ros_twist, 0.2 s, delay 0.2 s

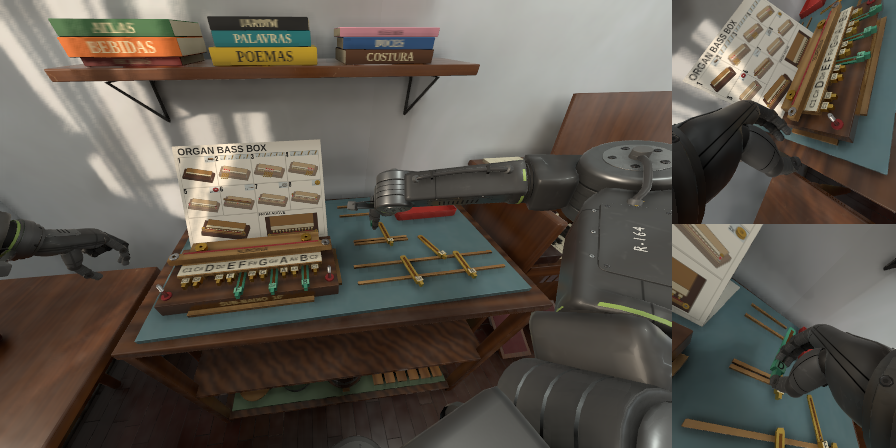R 524 -326 123, 7 -3 -100, 87 -48 8, 19, tips 12 25 104, 19 57 105, 5 57 105, -9 36 47, -18 35 43. L 593 271 152, 0 0 -100, -60 80 0, 32, tips 12 -17 104, 20 -62 105, 5 -61 105, -8 -34 55, -18 -32 50. Base. Head -24 40. Camera 131 -35 520, 70 -31 -64, -41 -91 0

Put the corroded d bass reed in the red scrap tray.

right_twist: {linear: {x: 0.092, y: -0.300, z: -0.024}, angular: {x: 0.03, y: 0.01, z: -0.45}}
right_gripper: {position: 0.004}
right_thumb: {thumb_x: 0.000, thumb_y: 0.000, thumb_z: 0.000}
right_index: {index_x: 0.000, index_y: 0.000, index_z: 0.000}
right_middle: {middle_x: 0.000, middle_y: 0.000, middle_z: 0.000}
right_ring: {ring_x: 0.000, ring_y: 0.000, ring_z: 0.000}
right_little: {little_x: 0.000, little_y: 0.000, little_z: 0.000}
left_twist: {linear: {x: 0.000, y: 0.000, z: 0.000}, angular: {x: 0.00, y: 0.00, z: 0.00}}
left_gripper: {position: 0.032}
left_thumb: {thumb_x: 0.000, thumb_y: 0.000, thumb_z: 0.000}
left_index: {index_x: 0.000, index_y: 0.000, index_z: 0.000}
left_middle: {middle_x: 0.000, middle_y: 0.000, middle_z: 0.000}
left_ring: {ring_x: 0.000, ring_y: 0.000, ring_z: 0.000}
left_little: {little_x: 0.000, little_y: 0.000, little_z: 0.000}
cmd_vel: {linear: {x: 0.000, y: 0.000}, angular: {z: 0.00}}
head: {pan: 0.00, tilt: 0.00}
